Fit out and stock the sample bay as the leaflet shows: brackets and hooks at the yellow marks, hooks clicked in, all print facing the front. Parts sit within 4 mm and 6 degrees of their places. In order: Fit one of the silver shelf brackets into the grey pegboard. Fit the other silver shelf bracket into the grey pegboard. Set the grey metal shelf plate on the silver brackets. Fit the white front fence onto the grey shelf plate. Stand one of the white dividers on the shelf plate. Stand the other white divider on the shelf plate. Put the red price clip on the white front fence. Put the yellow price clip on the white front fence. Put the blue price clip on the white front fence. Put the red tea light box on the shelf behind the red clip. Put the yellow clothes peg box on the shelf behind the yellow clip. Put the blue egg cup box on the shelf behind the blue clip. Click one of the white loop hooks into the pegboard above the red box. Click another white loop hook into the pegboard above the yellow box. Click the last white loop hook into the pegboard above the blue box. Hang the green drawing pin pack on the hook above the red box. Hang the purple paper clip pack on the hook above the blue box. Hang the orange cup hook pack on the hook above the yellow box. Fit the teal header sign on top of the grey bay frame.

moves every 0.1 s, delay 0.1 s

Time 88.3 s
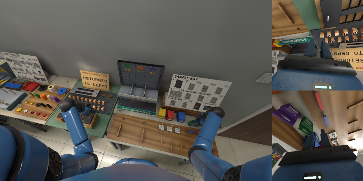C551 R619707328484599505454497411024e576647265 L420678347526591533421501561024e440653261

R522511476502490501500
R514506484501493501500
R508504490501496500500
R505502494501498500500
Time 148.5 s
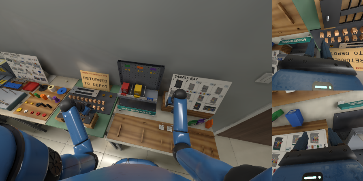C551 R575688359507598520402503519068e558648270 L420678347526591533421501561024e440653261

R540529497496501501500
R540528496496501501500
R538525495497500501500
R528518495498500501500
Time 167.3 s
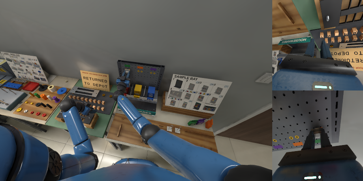C551 R484638410522498598402500522025e518631289 L420678347526591533421501561024e440653261

R501499505
R501499503
hold
hold
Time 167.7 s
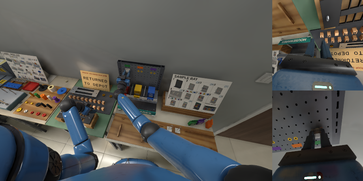C551 R484637412522498598402500522025e518629290 L420678347526591533421501561024e440653261

hold
R500499500
R500499499
R500499498
R500499497501501500500
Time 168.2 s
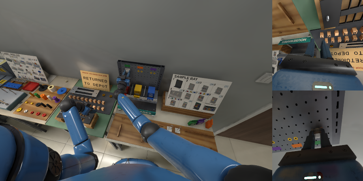C551 R484637412522498598402500522025e518629290 L420678347526591533421501561024e440653261

hold
hold
R500499497501500500519
hold
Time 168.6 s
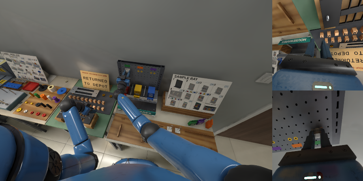C551 R484637412522498598402500522025e518630290 L420678347526591533421501561024e440653261

hold
hold
hold
hold
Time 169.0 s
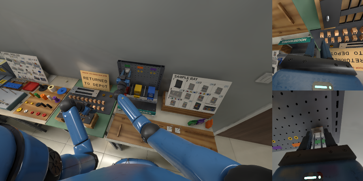C551 R484637411522497598402500522044e518630290 L420678347526591533421501561024e440653262

hold
R498501489
R495500476
R493499467
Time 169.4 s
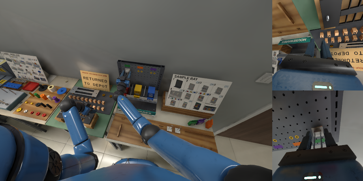C551 R483638408522498598402500522044e518631288 L420678347526591533421501561024e440653261

R493498464500501500500
R493500464
R494501465
R501506465497501500500
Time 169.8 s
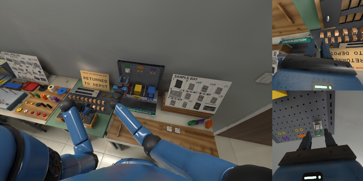C551 R480637393522498597403500522044e520638278 L420678347526591533421501561024e440653262

R510512466493502501500
R523520472489502502500
R533526479485503503500
R537529484483503503500
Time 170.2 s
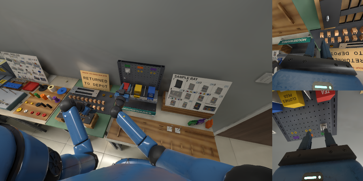C551 R487644379524511596403501524044e527645267 L420678347526591533421501561024e440653261

R536528486483502503500
R536527486483501503500
R535526485483500503500
R535524484483500503500
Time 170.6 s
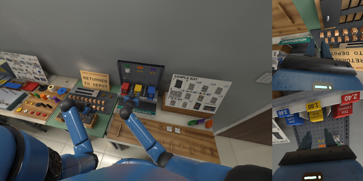C551 R502657372525537589403502526044e537650260 L420678347526591533421501561024e440653261

R535522483483501503500
R535521482483501503500
R536521482482500503500
R536521481482500503500
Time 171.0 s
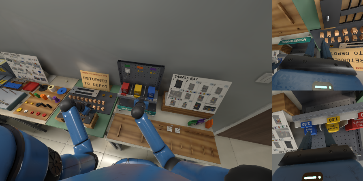C551 R518667364523560577403504525044e544652254 L420678347526591533421501561024e440653262

R536520480483500503500
R537521479483500503500
R538521479482501503500
R538521479482501502500
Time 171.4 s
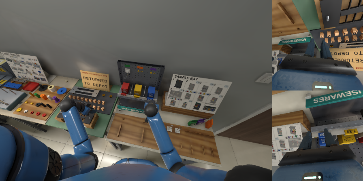C551 R534676355518579558403505523044e550653250 L420678347526591533421501561024e440653261

R538522478483500502500
R538524477483500503500
R538525476483501503500
R538524475483501503500
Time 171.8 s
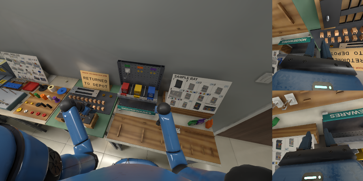C551 R548685346515591538403507522044e552653248 L420678347526591533421501561024e440653261

R538524474483500504500
R535523473484501506500
R531520473485501506500
R523514479489500505500
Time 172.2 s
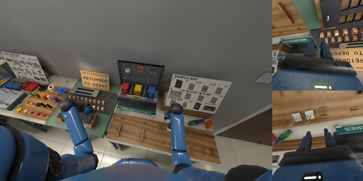C551 R566697333506599511402504521044e554653248 L420678347526591533421501561024e440653261

R514509486493500503500
R508505491495501502500
R505503494497501501500
R503502497
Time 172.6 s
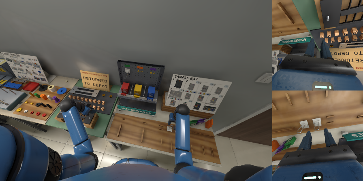C551 R572701327501600501402500522044e555653249 L420678347526591533421501561024e440653261

R502501498499500500500
hold
R501500499
hold
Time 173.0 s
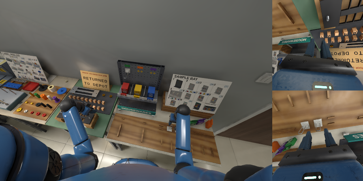C551 R573701326501600500402501522044e556653249 L420678347526591533421501561024e440653261

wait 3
R500500500
hold
hold
R498512498500500501500
R496525496
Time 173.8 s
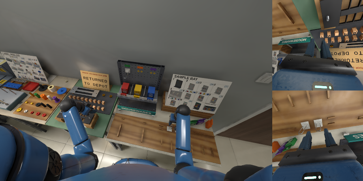C551 R573701326501600500402501522044e556653249 L420678347526591533421501561024e440653261

R496531497
R498531499
R500529499
R500526500
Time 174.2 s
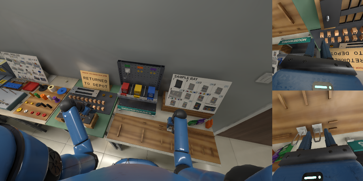C551 R571715325500600500402500522044e555653247 L420678347526591533421501561024e440653262

R500521500
R500515500
R500508500
hold
